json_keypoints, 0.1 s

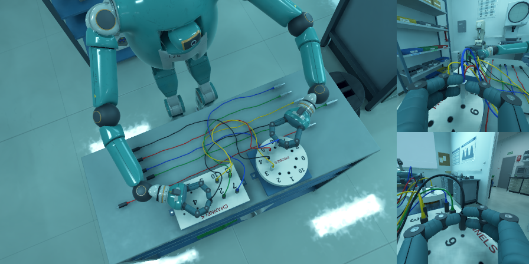R 706 -126 95, 49 87 -7, 87 -49 7, 5, tips 0 -12 130, 12 8 130, -12 11 131. L 616 156 130, 43 -90 -10, -90 -43 -7, 4, tips 0 12 130, 12 -7 130, -12 -11 132. Base. Camera 863 -158 1121, -37 8 -93, 37 93 -7
{"right": {"points": [646.2, -230.2, 103.9, 694.9, -120.2, 94.5, 716.3, -132.3, 96.2], "thumb": [0.0, -12.0, 129.7], "index": [11.5, 8.0, 129.9], "middle": [-11.5, 11.3, 131.3]}, "left": {"points": [563.6, 263.8, 141.7, 604.8, 151.2, 128.9, 626.4, 161.5, 130.6], "thumb": [0.0, 11.9, 130.0], "index": [11.5, -7.2, 130.2], "middle": [-11.5, -11.2, 131.6]}, "base": [0.0, 0.0, 0.000]}

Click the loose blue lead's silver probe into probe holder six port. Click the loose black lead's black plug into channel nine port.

{"right": {"points": [646.1, -230.1, 96.7, 696.9, -121.4, 86.4, 714.3, -131.2, 88.1], "thumb": [0.0, -3.7, 124.3], "index": [11.5, 3.0, 126.9], "middle": [-11.5, 3.0, 126.8]}, "left": {"points": [564.0, 264.8, 133.1, 607.0, 153.0, 121.1, 625.0, 161.6, 122.4], "thumb": [0.0, 0.2, 122.7], "index": [11.5, 0.8, 125.2], "middle": [-11.5, 0.3, 125.1]}, "base": [-0.2, 0.1, 0.000]}
